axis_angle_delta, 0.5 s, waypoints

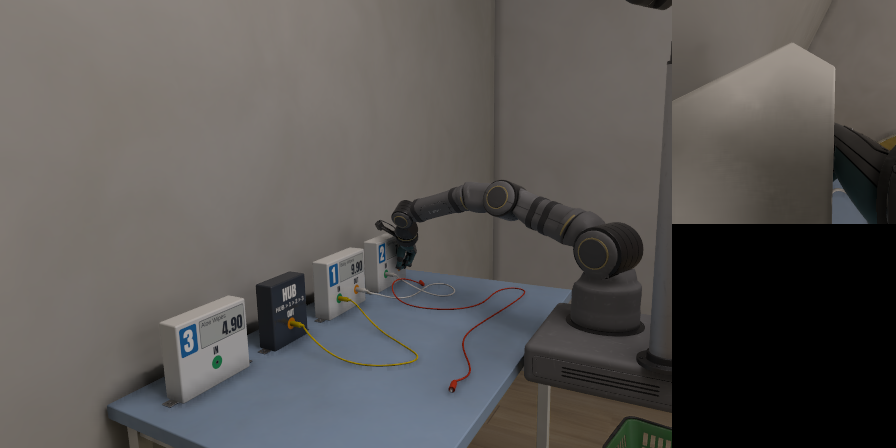R 658 -221 37, 31 14 -94, -8 -98 -18, 0, tips 13 34 90, 16 41 91, 6 39 51. Base. Camera -98 1203 489, 56 -81 -18, -83 -56 -5

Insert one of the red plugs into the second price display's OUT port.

position: -9.7 1.7 0.6; rotation: -0.43 -0.20 -0.88 28.2; gripper: 1.6; thumb: 0.1 -1.3 0.1; index: -0.2 1.7 0.1; middle: 0.0 -0.2 1.2
base: 0.0 0.0 0.0
